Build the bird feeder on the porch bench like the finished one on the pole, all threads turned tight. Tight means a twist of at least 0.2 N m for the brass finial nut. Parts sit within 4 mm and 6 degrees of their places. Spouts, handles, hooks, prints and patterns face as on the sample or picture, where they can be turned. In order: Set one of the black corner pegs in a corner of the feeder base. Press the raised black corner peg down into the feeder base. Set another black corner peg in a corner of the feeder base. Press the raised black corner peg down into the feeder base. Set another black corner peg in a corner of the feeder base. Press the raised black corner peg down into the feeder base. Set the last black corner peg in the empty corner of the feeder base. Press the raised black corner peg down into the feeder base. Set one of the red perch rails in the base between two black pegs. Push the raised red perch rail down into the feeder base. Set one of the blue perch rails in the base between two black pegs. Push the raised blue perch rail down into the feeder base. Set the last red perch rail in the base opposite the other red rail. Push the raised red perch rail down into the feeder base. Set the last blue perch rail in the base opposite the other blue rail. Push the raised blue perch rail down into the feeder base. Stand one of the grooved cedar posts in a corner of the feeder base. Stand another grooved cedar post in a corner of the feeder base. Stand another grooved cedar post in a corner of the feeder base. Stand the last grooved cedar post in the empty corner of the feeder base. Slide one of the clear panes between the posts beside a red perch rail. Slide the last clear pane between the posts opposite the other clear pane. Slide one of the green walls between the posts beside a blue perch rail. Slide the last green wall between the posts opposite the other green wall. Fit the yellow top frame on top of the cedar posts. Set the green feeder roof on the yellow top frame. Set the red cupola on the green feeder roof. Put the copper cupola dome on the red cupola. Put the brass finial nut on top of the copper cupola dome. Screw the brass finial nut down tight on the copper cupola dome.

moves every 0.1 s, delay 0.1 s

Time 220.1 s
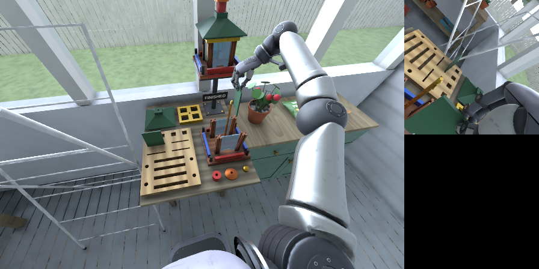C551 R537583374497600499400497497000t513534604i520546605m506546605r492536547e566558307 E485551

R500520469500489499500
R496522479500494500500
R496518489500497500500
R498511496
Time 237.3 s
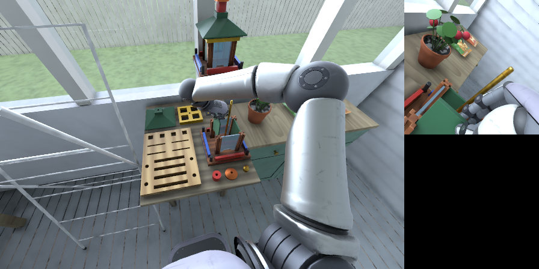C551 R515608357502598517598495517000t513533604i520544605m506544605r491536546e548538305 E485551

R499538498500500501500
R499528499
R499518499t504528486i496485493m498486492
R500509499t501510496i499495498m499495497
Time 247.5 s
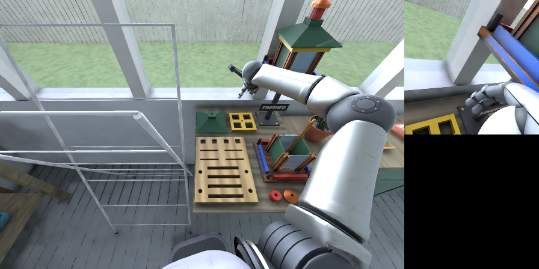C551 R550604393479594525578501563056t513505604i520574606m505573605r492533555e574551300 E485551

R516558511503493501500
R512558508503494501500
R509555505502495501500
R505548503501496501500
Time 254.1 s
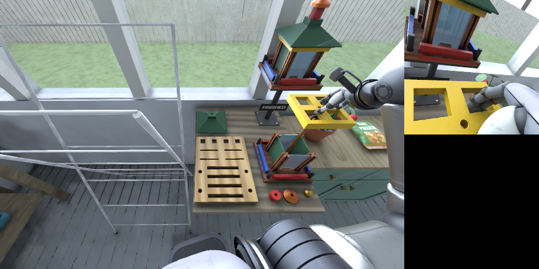C551 R592576336473592526570500571038t513515604i519566605m506565606r492536547e604588255 E485551

R500511500
hold
hold
hold
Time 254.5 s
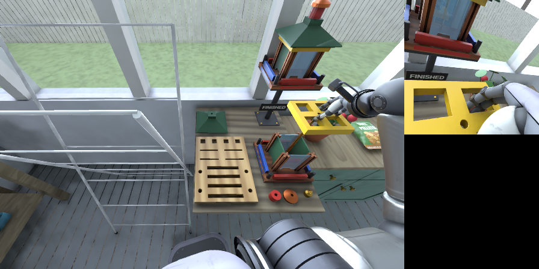C551 R594581336473593526570500571038t513515604i520566605m506565606r492536546e603591253 E485551

hold
hold
hold
R499499501
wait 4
R498501499
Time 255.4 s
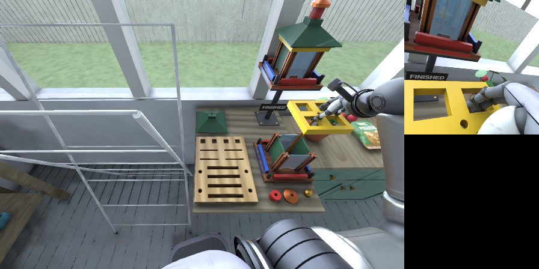C551 R594581336473593526570500571038t513515604i520566605m506565606r492537546e604591253 E485551

R498502499
R498503499
R498503499501499501500
R498504499
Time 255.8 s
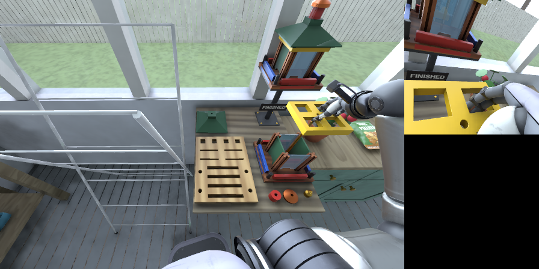C551 R593582336473593526570500571038t513515604i520566605m506565606r492537546e603592252 E485551

R499504499
R499503500
R499503500
R498503500
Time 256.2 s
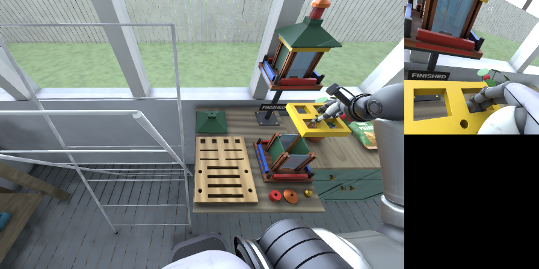C551 R593584336472592527569500572038t513515604i520566605m506565606r492537546e603593251 E485551

R499504500
R499505500
R499505500
R499505500
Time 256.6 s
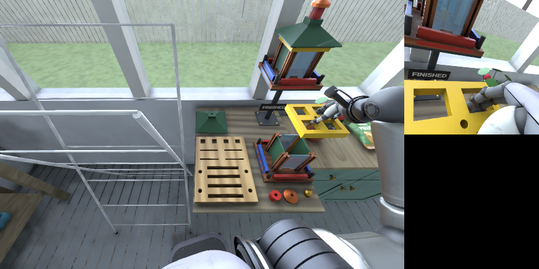C551 R593586336472592527569500572038t513515604i520566605m506565606r492537546e603594250 E485551

R499504500
hold
hold
hold
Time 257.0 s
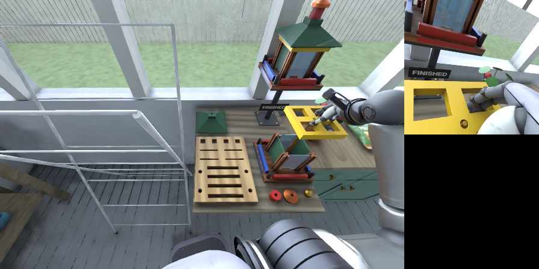C551 R593587336472592527569500572038t513515604i520566605m506565606r492537546e603595250 E485551

R499505500
R499513500
R499525499
R499534499
R498541499
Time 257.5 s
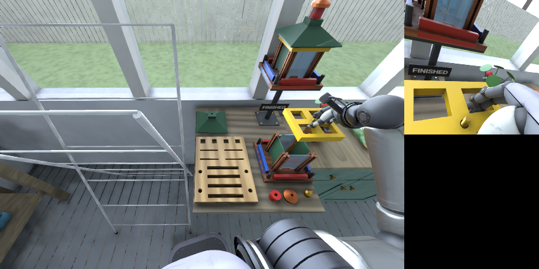C551 R593591336472592527570500572038t513515604i520566605m506565606r492537546e602597248 E485551

R498543500e492518482
R498542500500501500500t502520496i501491499m498488497e491518484
R499538500t502522495i501489499m498487496
R499531499
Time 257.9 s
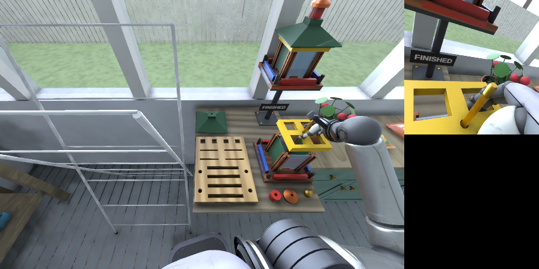C551 R593607336472592527570500572039t513515604i520566605m506565606r492537546e600603241 E485551

R499523499
R498515499t502519496i501491499m498489497
R498510500t502521495i501490498m498487496
R498508500t502522495i501489498
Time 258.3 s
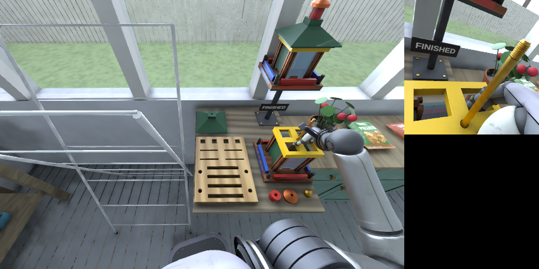C551 R593616336472592527570500571039t513515604i520566606m505565606r492537546e598606237 E485551

R499508499m499487496
R499507499
R499506499499500500500
R499504500
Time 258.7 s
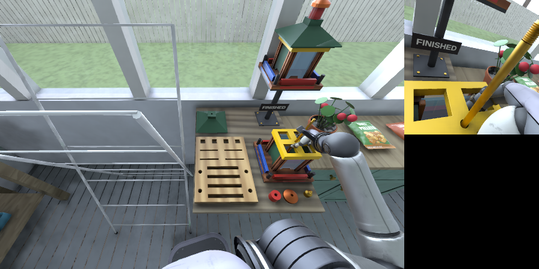C551 R593619336472592527570500571039t513515604i520566605m505565606r492537546e597606236 E485551

R499504500
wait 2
R499502500
R499500500500500500500t501517496i501492499m499490497
Rt500506499i500497500m499496499
Rt500499500i500501500m500501500
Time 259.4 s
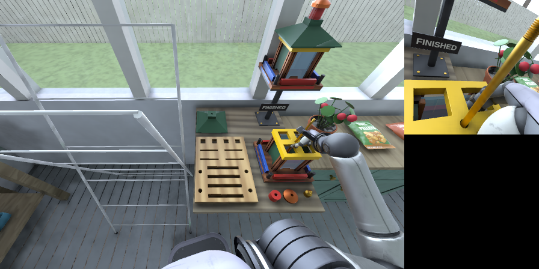C551 R593619336472592528570500571039t513514604i520566605m506565605r492537546e598606237 E485551

Rt500498500i500502500m500502500
Rt500497500i500504500m500503500
R499499500t500496500i500504500m500504500
Rt500492500i500508500m499507500r500499504
Ri500504500m499505500
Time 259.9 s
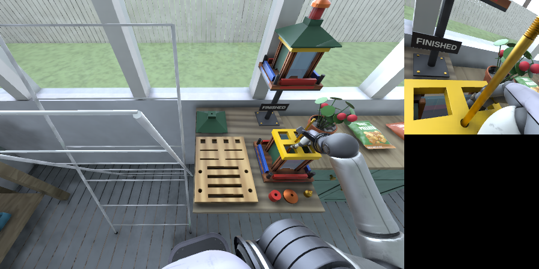C551 R593620336472592527570500571046t513511604i520570605m506569606r492537546e597606236 E485551

Rt499496500i500501500r500499504
Rr500499505
R499498500
R499493500r500499504
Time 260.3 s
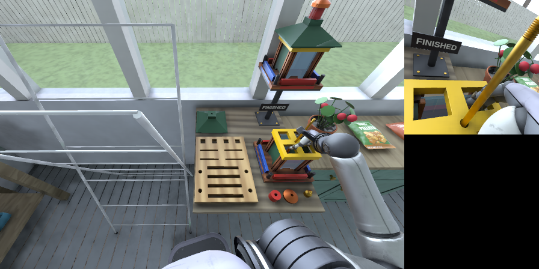C551 R593619336472592527570500571057t513505604i520574605m505574606r492535551e597606236 E485551

R499484500
R499471500500497500500e504495510
R499459500501494502500i500501500e505493514
R500449501501489503500e507489518
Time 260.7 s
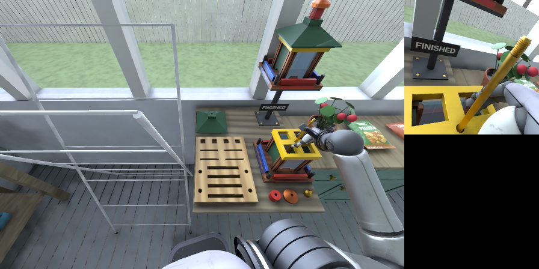C551 R593615336472592527569500572057t512505604i520574605m505574606r492534555e598605238 E485551

R500444501502486505500e508485520
R500445501502484505500e508483522
R500449501502485505500
R499458502502487504500
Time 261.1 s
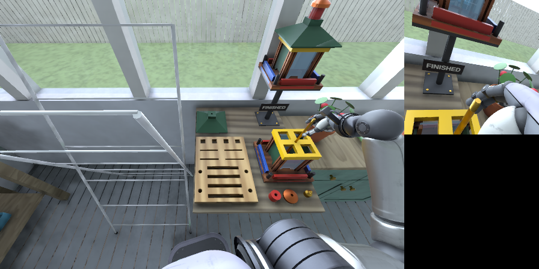C551 R593596336463590524558502582057t512505604i520574605m505574606r492534555e601600245 E485551

R497468503502490503500
R491484508501492502500
R484496514501492502500
R473500523501492503500
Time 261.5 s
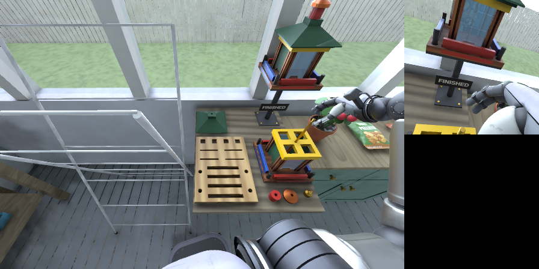C551 R593584337456588520546502589057t512505604i520574605m505574606r492534555e603595250 E485551

R464499529501493503500
R454497534
R448500534
R446511531
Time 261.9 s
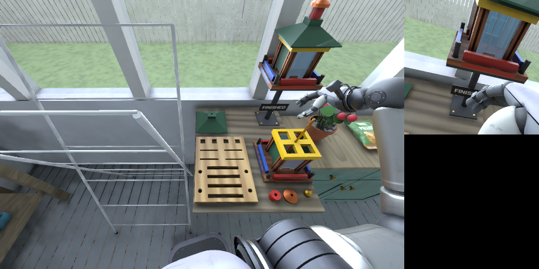C551 R581584346452586517538503593057t512505604i520574605m505574606r492534555e604589256 E485551

R449524526
R458539519
R466548513
R478549507
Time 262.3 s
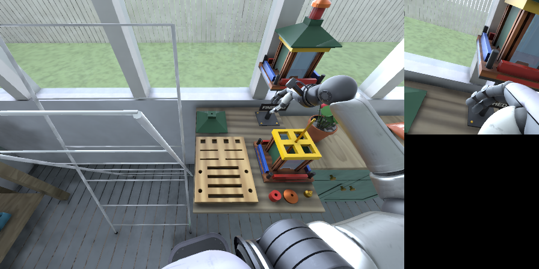C551 R564591356452586517538503593057t512505604i520574605m505574606r492534555e604581262 E485551

R486544503
R493533501
R497523500
R499513499
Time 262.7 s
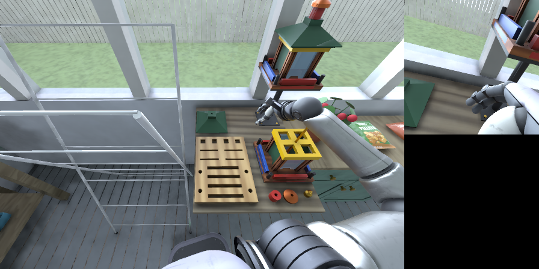C551 R557607358452586517538503593057t512505604i520574605m505574606r492534555e604581262 E485551

hold
hold
R499499500
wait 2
B501501499
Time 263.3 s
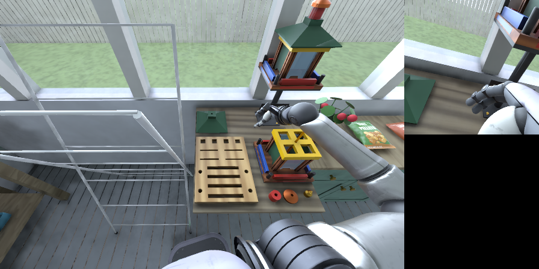C551 R557610358452586517538503593057t512505604i520574605m505574606r492534555e604582262 E485551

B502502498
B502502498
hold
hold
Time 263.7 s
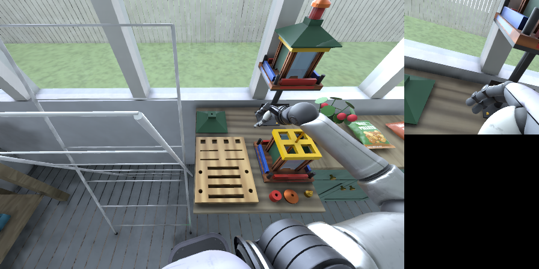C551 R557610358452586517538503593057t512505604i520574605m505574606r492534555e604581262 E485551

hold
R497495501
R493491504
R485489513500498500500
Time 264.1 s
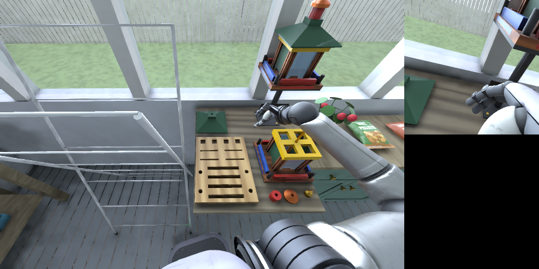C551 R557609359452586517538503593057t512505604i520574605m505574606r492534555e604581262 E485551

R477491522501496501500
R467496532501493502500
R461501537501491503500
R458507540501490503500
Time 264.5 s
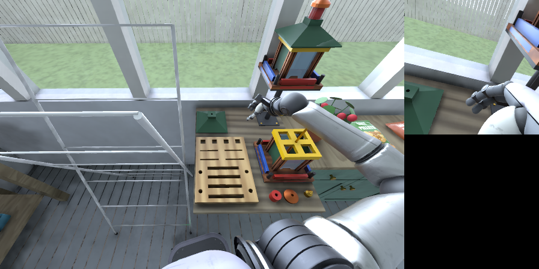C551 R548607367450585515532503595057t512505604i520574605m505574606r492534555e602573270 E485551

R458512541502490503500
R460520540502490504500
R462526538502490504500
R464531537502490504500
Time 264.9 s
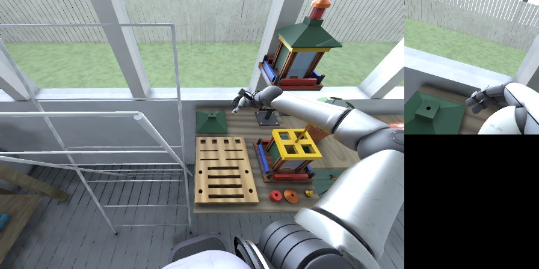C551 R534612381445583509520503598057t512505604i520574605m505574606r492534555e591560287 E485551

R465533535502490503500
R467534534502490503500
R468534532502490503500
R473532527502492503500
